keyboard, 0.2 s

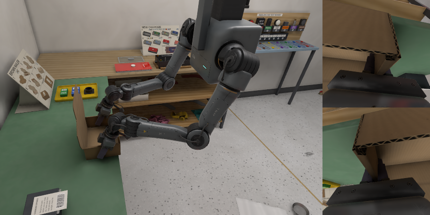R -326 778 966, -46 88 -10, 27 3 -96, 13. L -257 789 730, -43 89 -15, 26 -4 -97, 15. Base. Camera 1632, 3 56 83, 100 -5 0

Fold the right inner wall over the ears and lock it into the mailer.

R> d1 f10 x4 L> x4
